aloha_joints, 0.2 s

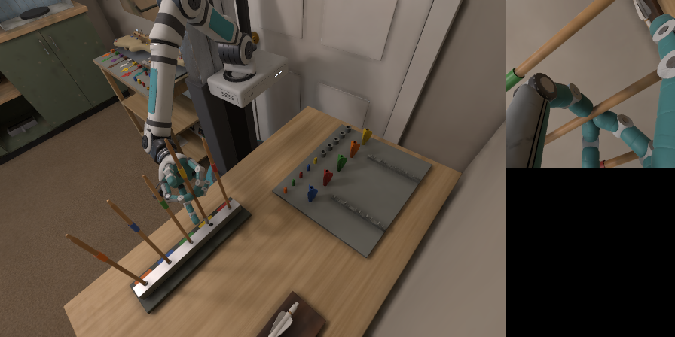R joints 74 37 105 -67 -72 -55, 452 -560 208, 97 -22 -1, 22 97 1, 4, tips 0 -10 131, 89 -29 145, 6 8 131, -6 8 132, -89 -29 145. Torso joints 580. Base. Camera 837 -693 718, -49 42 -76, 74 66 -11
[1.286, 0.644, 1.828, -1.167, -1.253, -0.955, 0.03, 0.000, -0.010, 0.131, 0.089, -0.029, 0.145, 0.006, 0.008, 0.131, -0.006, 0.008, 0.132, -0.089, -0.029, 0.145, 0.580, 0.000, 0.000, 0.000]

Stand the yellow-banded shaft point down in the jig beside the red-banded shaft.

[1.268, 0.642, 1.832, -1.155, -1.236, -0.969, 0.00, 0.000, 0.005, 0.117, 0.089, -0.029, 0.145, 0.000, -0.004, 0.120, 0.002, -0.003, 0.121, -0.089, -0.029, 0.145, 0.580, 0.000, 0.000, 0.000]
